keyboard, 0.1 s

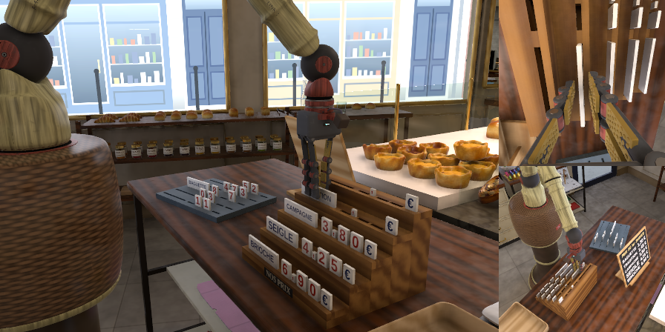R 152 303 952, 0 100 1, -88 1 -48, 21. Base. Camera 473, -1 25 97, 100 2 0

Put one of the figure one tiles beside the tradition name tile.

> r7
